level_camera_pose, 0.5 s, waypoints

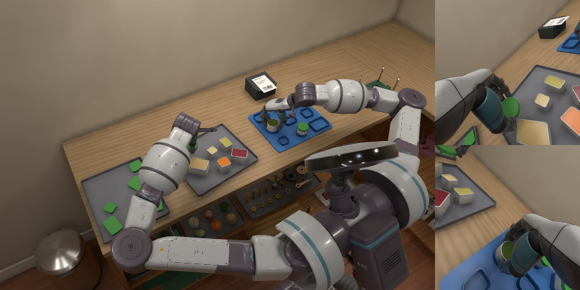R 241 1201 1153, 1 100 0, -80 1 60, 44, tips 21 25 153, 35 89 155, 10 91 154. L -126 1129 977, 0 100 0, 23 0 -97, 53, tips 21 -20 153, 34 -94 154, 9 -93 154. Base. Camera 1248, -1 76 65, 100 1 0
R560800538501600500420501560044t500500500i500500500m500500500 L469782494500600500523500403053t500500500i500500500m500500500 B500500500

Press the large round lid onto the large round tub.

R560800538501600500420501560046t500499500i500501501m500501500 L477782499500600499524500403039t500496500i500501500m500502500
